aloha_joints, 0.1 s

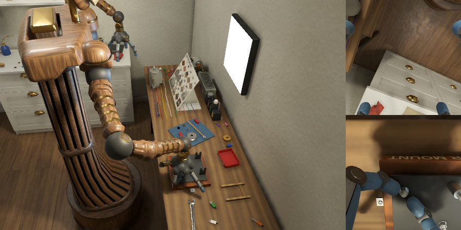R joints 93 86 -125 114 70 -60 -7, 418 -561 869, 0 0 -100, 82 57 0, 21, tips 0 -20 163, 143 0 160, 0 21 163, -146 0 158. L joints 107 124 -112 139 100 -52 83, 330 528 1127, 0 0 -100, -49 -87 0, 195, tips 0 110 179, 110 0 179, 0 -110 179, -110 0 179. Torso joints 448. Base. Camera 18 -1461 2166, 27 72 -64, 94 -33 2
[1.859, 2.157, -1.948, 2.425, 1.743, -0.902, 1.454, 1.00, 0.000, 0.110, 0.179, 0.110, 0.000, 0.179, 0.000, -0.110, 0.179, -0.110, 0.000, 0.179, 1.628, 1.503, -2.189, 1.990, 1.217, -1.050, -0.122, 0.11, 0.000, -0.020, 0.163, 0.143, 0.000, 0.160, 0.000, 0.021, 0.163, -0.146, 0.000, 0.158, 0.448, 0.000, 0.000, 0.000]

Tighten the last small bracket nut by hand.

[1.860, 2.157, -1.948, 2.426, 1.743, -0.902, 1.454, 1.00, 0.000, 0.110, 0.179, 0.110, 0.000, 0.179, 0.000, -0.110, 0.179, -0.110, 0.000, 0.179, 1.624, 1.517, -2.200, 1.992, 1.226, -1.026, -0.253, 0.11, 0.000, -0.021, 0.164, 0.147, 0.000, 0.157, 0.000, 0.020, 0.163, -0.146, 0.000, 0.158, 0.448, 0.000, 0.000, 0.000]
